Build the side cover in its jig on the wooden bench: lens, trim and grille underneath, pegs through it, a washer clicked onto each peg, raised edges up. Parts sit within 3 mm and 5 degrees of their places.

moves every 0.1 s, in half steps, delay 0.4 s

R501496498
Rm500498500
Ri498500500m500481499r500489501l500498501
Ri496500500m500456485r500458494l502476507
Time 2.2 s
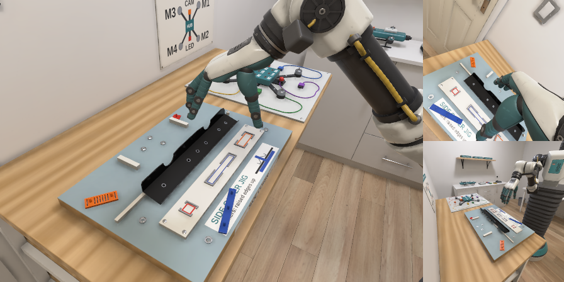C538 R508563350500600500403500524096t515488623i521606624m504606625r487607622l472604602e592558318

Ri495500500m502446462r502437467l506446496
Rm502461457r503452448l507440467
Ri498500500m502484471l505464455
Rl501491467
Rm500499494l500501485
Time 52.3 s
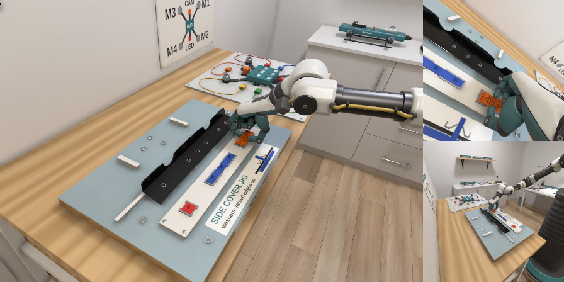C538 R526606391493600499414495551010t518529607i518564608m507545562r490542556l478541551e618550335

hold
R499502498497500499500
hold
hold
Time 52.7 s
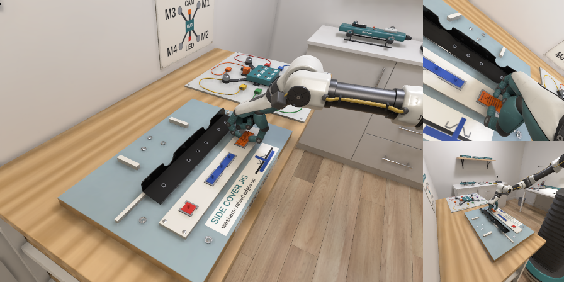C538 R526607391498600491414503551010t518529607i518564608m507545562r490542556l478541551e613551336

hold
Rt500502499i501497499
Rt500500499i500499500
R501496497t500498500i500502500
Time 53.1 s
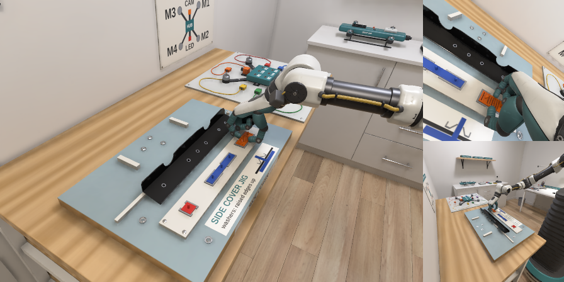C538 R526607391499599490414504551010t518529607i518563608m507545562r490542556l478541551e612551336

Rt499496501i499504500
Rt500497500
Ri500503500m500499503r500499502l500499502
Rt500500499m500499506r500499504l501497503
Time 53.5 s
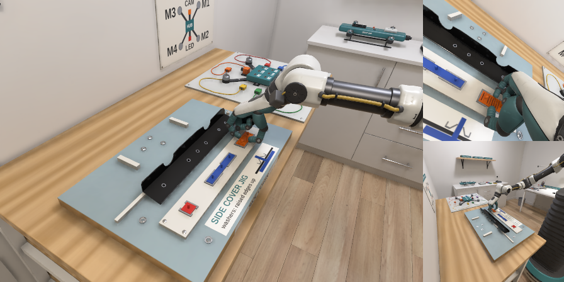C538 R526607391499599490414504551011t518528607i518564608m507545562r490542556l478541551e612551336

Ri500501500m500500506l500499505
Rm500500506r500499506l500500503
R499496498m500500506l501499503
R499492498r500499504l501499503
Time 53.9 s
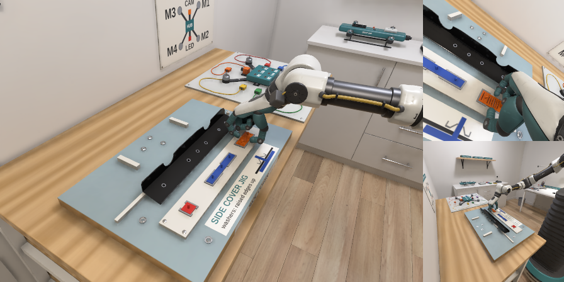C538 R527607391499600490414504551016t518525607i517568608m507544566r490541558l478540553e613551336

R499488498r500500502
R499482498r500500502
R500476496l500501501
R500472496m500500501
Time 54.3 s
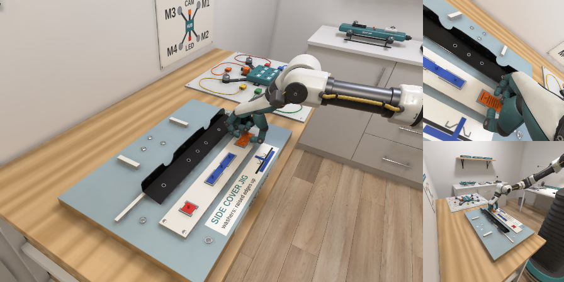C538 R526607391499600490414504551016t517525606i517568608m507544573r490540564l479538558e613551336

R499470498
R499476498
R499484498
hold
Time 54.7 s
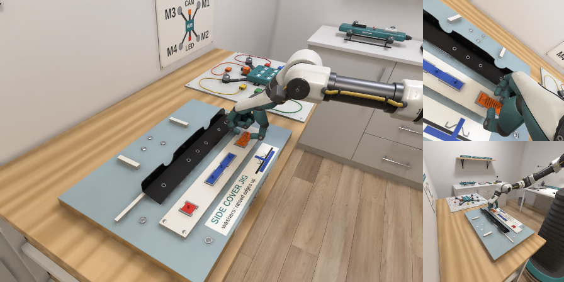C538 R526603391499600490414504551016t517525606i517568608m506544574r490540566l478539559e614548337

hold
hold
R473486492502502499500t500505500i500495500
R445476486506504500500
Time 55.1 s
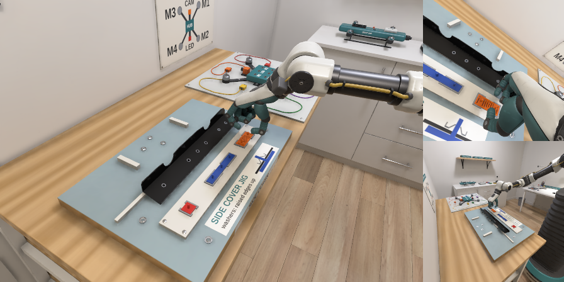C538 R526600391499600490414504551016t517525606i517568608m506544575r490540566l478539560e615546339

R414468479509506501500i500495500
R399468474511508500500t500502500i500497500
R387472473511510500500
R389482472513510499500
R408494477510508498500t500503498i501494497m500500499r500500499l500500499
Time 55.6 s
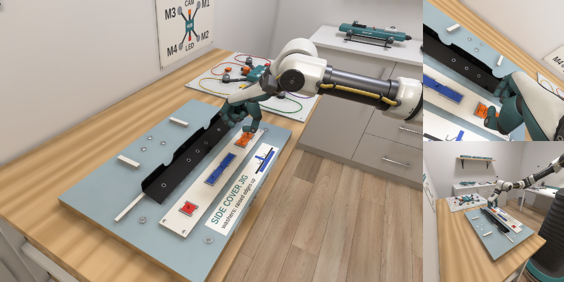C538 R517597389499600493415502553009t517530606i518564608m507544575r490540566l478539560e606554335

R432502480506506500500t500501500i500499500m499500500r500501500l501500500
R464502491t501504498i501495498m500500499r500500499l501500499
R487500495503500501500t500499501i499503501m500500501r500500501l500500501
Rt500499501
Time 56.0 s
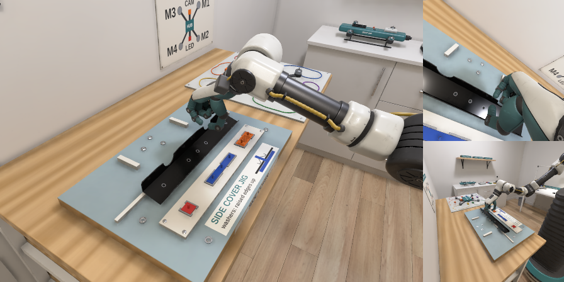C538 R496593384499600500419499558005t517532606i518561607m507544574r490540566l478539559e579563324

hold
hold
Rm500500499r500500499
R501498497
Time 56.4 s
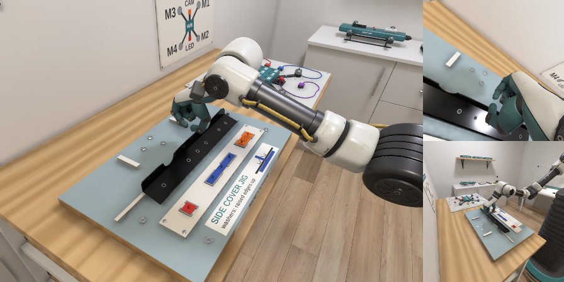C538 R491594383499600502419498559004t518533606i518561607m506544575r490540566l478539560e574564321

R503506497
R505514496501500502500
R505524496
R503528497
R503530497
R503524497
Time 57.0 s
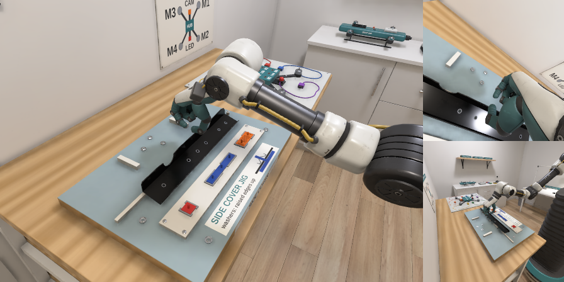C538 R491595383498600502419498559006t518532607i518562608m506544574r490540566l478539560e574564320

R503514497
hold
hold
hold
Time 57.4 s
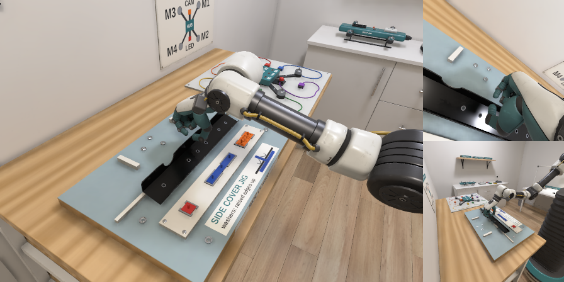C538 R492602383498600502419497559006t518532607i518562608m506544574r490540566l478539560e575566319

Rt500505500i501495500
hold
Ri501495500
Ri500495500
Ri500495500
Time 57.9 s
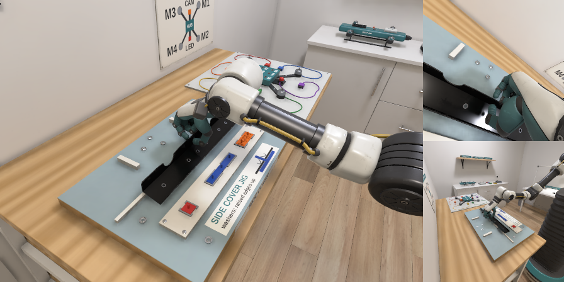C538 R492603383498600502419497559004t518533607i518561608m506544574r490540566l478539560e575566319

Rt500496500i500495500
Rt501502498i501496498l501500499
Rt501510494i502491494m500500497r500500497l501500497
Rt502517491i503487491
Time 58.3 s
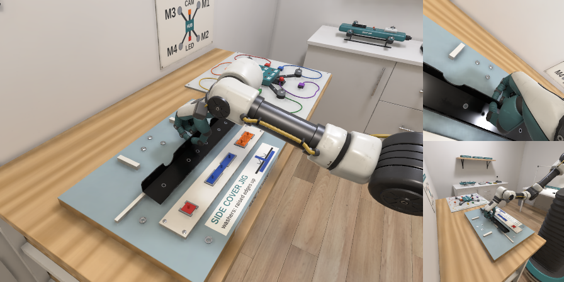C538 R492603383498600502419497559000t518537607i519554608m506543574r490540566l478539560e575566319

Ri503487490m500500497r500500497l501500497
Rt502516491i503486490m500500497r500500497l501500497
Ri503485489m500500497
Rt502516490m500500497r500500497l500500498
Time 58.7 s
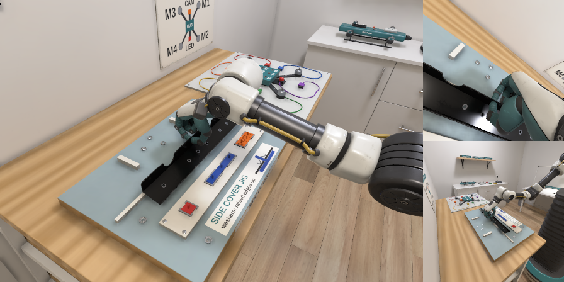C538 R492603383498600502419497559000t518538606i519551607m506544571r490540564l479539558e575566319

Rm500500497l500500498
Ri503485489m500500497r500501497l500500498
R501494497
R501486497m500501497l500501498
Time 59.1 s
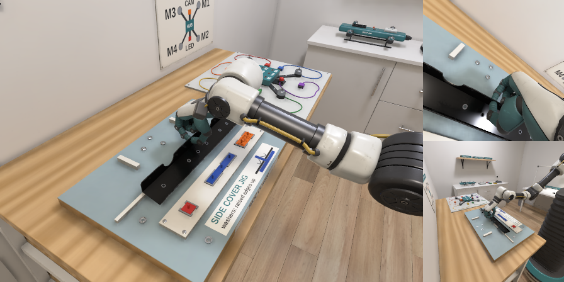C538 R492603383498600502419497559000t518539606i520551608m507544568r490540560l479539555e575566319

R504476494
R514466481496500495500r500501499l500501499
R529464464493500488500
R543472448487502479500
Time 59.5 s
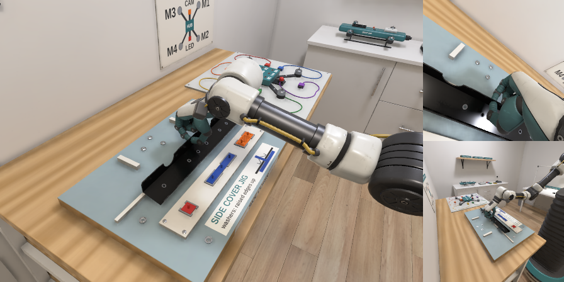C538 R492603383498600502419497559000t518539606i519551608m507544564r490541558l479540552e575566319

R554486437482502473500r499501499l500501499
R548502444484502476500
R535510458488500486500
R518510475493500492500
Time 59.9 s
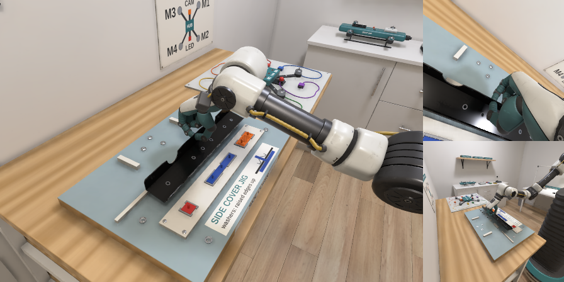C538 R497597377505600498420505559000t518539606i519551608m507545563r490541557l478541551e578566319

R509502490
hold
hold
hold
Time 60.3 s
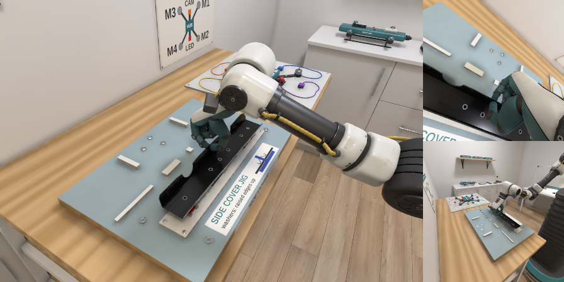C538 R505599368516598489421519559000t518539606i519551608m507545563r490542556l478542550e581568318

R499498498502498499500
R499502498501496497500
R499504498500496496500
R499504498501498497500
R499504498
R501506497
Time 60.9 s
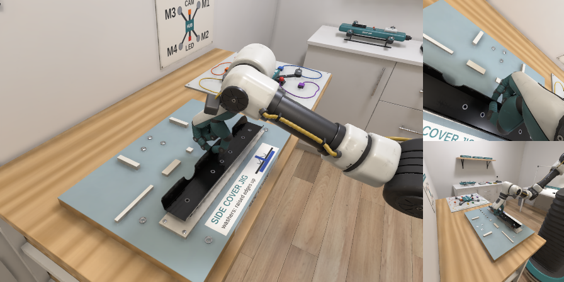C538 R505599368517598490421520558000t518539606i519551608m507545563r490542556l478542550e581568318

R501506497
R501506497
R501506497
R501506497
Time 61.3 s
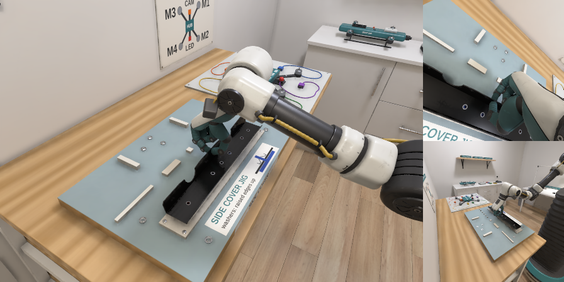C538 R505601368519598490421521557000t518539606i519551608m507545563r490542556l478542550e580568317

hold
hold
hold
Rt501508496i502492495
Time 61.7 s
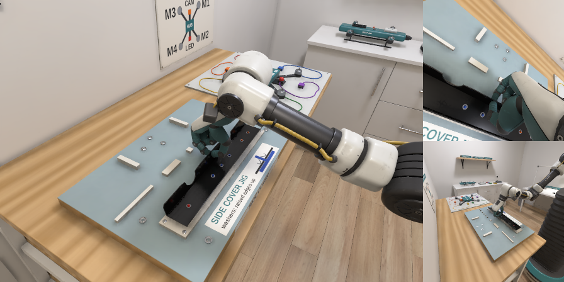C538 R505603368519598490421521557000t518539606i519551608m507545563r490542556l478542550e580569316

Rt500500499i500499500
R499494498t500498500i500502500
R499492498t500496500i500504500
R499488498t500492500i499511500m500500502r500499502l500499501
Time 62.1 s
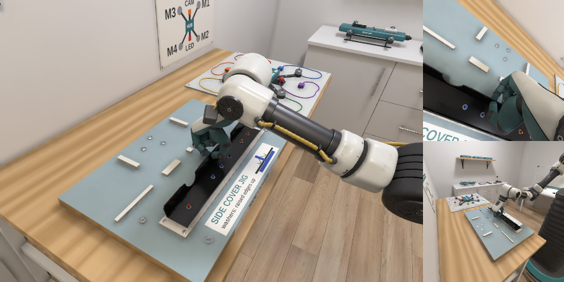C538 R505603368519598490421521557000t518539606i519551608m507545563r490542556l478542550e580569316

R497484499t500494500i499509500m500499506r501497503l501498505
R496480500t500498500i499505500r500499506l500499504
R496478500m500500506r500500504l501498504
R498478501m500500506r500500503l501499504
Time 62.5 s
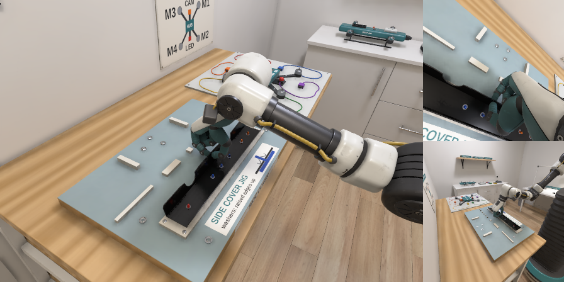C538 R505603368519598490421521557000t518535606i519555608m507545563r490542556l478542551e580569316

R498480501r500500502l501500504
R499486498r500500502
Rr500500502l500500502
Rr500500502
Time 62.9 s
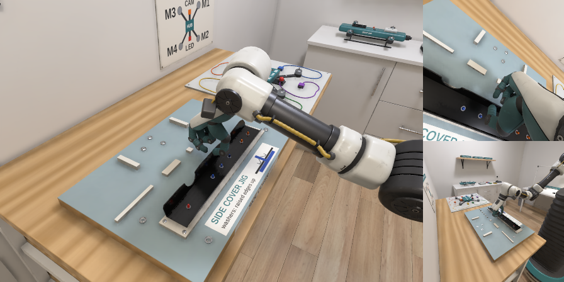C538 R504600369519598490421521557006t518532606i518562608m507544570r490540562l478539556e578568317

R501496497r500500502
hold
R492494486501492502500
R476494467503476503500
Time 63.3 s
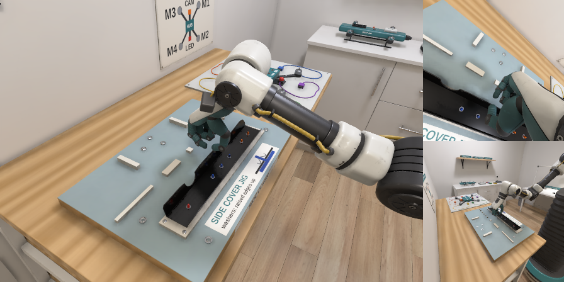C538 R504598369519598490421521557006t518532606i518562608m507544574r490540565l479539560e578567318

R461494447504458505500
R453492439505446507500
R455494438505440507500
R459494443505438507500
R461496447503438507500
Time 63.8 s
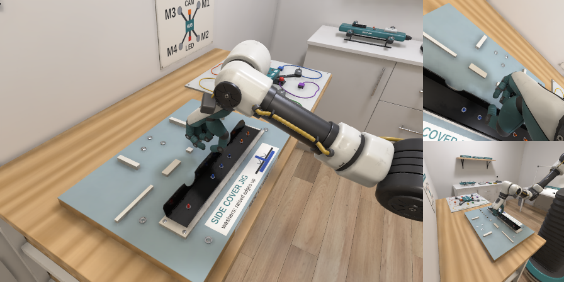C538 R501598365519598493415519549006t518532606i518562608m507544574r490540566l479539560e576569315

R462498449502438510500
R464502450502438510500
R466504449499438509500
R464506450499438509500
